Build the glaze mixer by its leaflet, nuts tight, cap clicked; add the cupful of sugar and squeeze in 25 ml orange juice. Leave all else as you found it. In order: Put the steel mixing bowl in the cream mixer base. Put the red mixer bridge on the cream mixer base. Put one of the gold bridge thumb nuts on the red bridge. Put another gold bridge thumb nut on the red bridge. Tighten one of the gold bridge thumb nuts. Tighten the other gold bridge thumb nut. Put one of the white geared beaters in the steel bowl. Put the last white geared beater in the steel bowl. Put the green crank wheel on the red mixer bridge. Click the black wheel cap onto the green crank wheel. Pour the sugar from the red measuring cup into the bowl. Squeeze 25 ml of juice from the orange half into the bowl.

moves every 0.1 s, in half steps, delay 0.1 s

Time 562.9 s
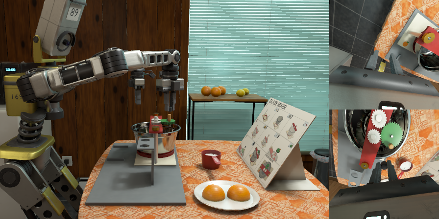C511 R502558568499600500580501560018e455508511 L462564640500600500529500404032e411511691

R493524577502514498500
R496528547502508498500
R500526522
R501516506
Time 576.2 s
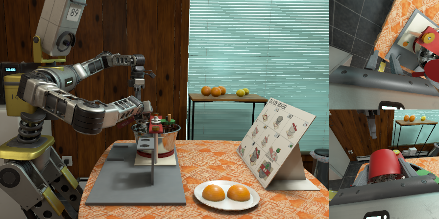C511 R472565593508530595598479498078e443547473 L462564640500600500529500404032e411511691

R503492488530506499500
R507492485532518499500
R507492485536526499500
R505492484536530497500
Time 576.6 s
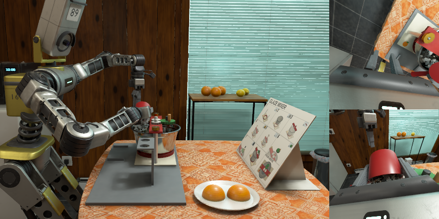C511 R473563590517505598597481484078e434562471 L462564640500600500529500404032e411511691

R503494486534530495500
R503496490522520496500
hold
hold
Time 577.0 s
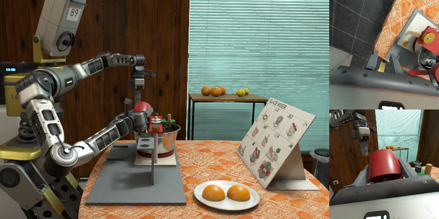C511 R473562587534485593592483464078e420580473 L462564640500600500529500404032e411511691

hold
hold
hold
R498500500
